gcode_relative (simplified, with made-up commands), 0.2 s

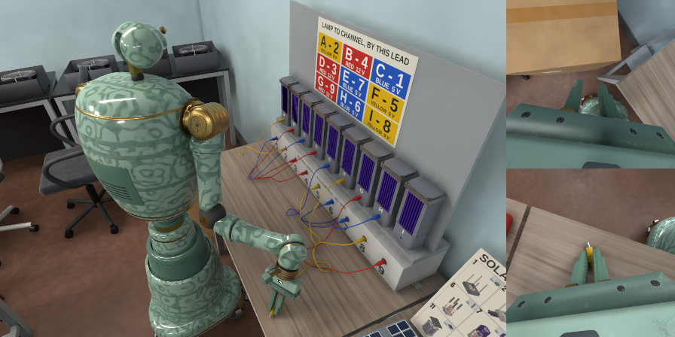R -158 -546 15, -50 7 -86, 14 99 0, 11. L 365 276 155, 38 0 -93, 0 -100 1, 28. Base. Camera -613 -773 981, 67 39 -63, 46 -89 -6

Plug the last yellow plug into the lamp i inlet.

T1 G91 G1 X-0.1 Y0.3 Z4.0 A0.0 B0.0 C0.0 S5.3
